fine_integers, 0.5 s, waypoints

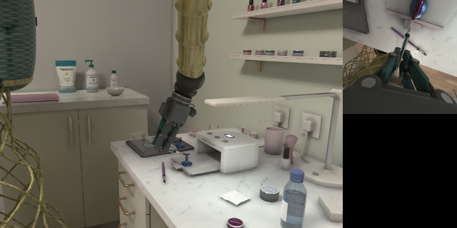R 518 -317 99, -32 19 -93, -12 -98 -16, 9. Camera 126 -1118 394, 46 86 -22, 88 -47 1
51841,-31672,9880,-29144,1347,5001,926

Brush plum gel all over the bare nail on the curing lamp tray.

51058,-31533,9815,-29127,1339,5073,0
